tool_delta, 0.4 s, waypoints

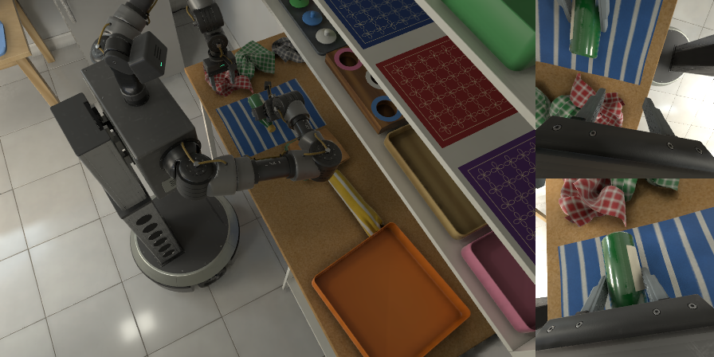R 8 1292 924, -25 82 51, 90 0 45, 55. L -140 1209 989, 6 99 -13, -89 0 -45, 66. Base. Camera 2175, 2 90 44, 100 -2 0

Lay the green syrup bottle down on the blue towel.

R495500507500500500490 L507504507500500500500 B500500500
